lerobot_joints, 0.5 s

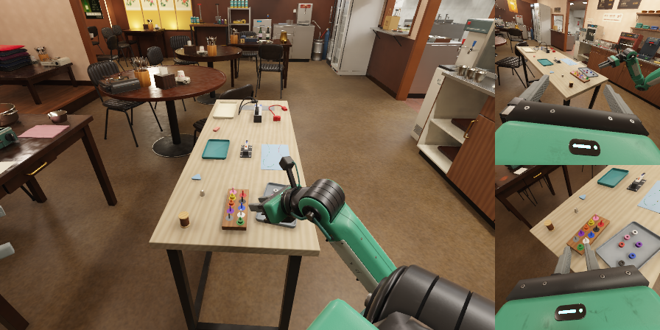R joints -11 34 27 140 -140 78 9, 474 -415 141, 82 3 -57, 4 -100 0, 27. L joints 39 11 -8 91 96 -82 129, 643 64 253, 4 -100 -7, -100 -4 -1, 110. Torso joints 586. Camera 120 -60 597, 62 -56 -55, -67 -75 0
{"right_j1.pos": -11.1, "right_j2.pos": 33.7, "right_j3.pos": 26.5, "right_j4.pos": 140.5, "right_j5.pos": -139.8, "right_j6.pos": 77.8, "right_j7.pos": 9.3, "right_grip.pos": 24, "left_j1.pos": 39.3, "left_j2.pos": 10.9, "left_j3.pos": -8.3, "left_j4.pos": 91.3, "left_j5.pos": 96.1, "left_j6.pos": -82.3, "left_j7.pos": 128.8, "left_grip.pos": 100, "t1.pos": 586.5}

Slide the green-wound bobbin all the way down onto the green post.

{"done": true}
